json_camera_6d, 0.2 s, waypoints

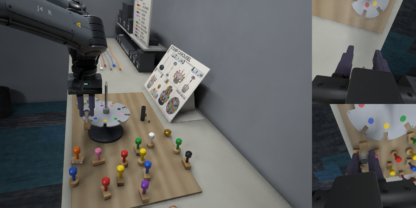R -223 24 673, -11 87 48, 96 -4 29, 21. L -356 -196 1045, -11 87 47, -91 9 -39, 42. Base. Camera 537, 11 -87 -48
{"right": {"position": [-0.223, 0.024, 0.673], "rotation": [-0.272, -0.487, 0.830, 0.956, -0.036, 0.292], "gripper": 0.021}, "left": {"position": [-0.356, -0.196, 1.045], "rotation": [0.390, 0.477, -0.788, -0.914, 0.095, -0.395], "gripper": 0.042}, "base": [0.000, 0.000, 0.000]}

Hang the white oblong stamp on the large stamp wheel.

{"right": {"position": [-0.272, 0.002, 0.702], "rotation": [-0.084, -0.485, 0.870, 0.990, 0.058, 0.129], "gripper": 0.000}, "left": {"position": [-0.356, -0.196, 1.046], "rotation": [0.390, 0.477, -0.788, -0.914, 0.095, -0.394], "gripper": 0.042}, "base": [0.000, 0.000, 0.000]}
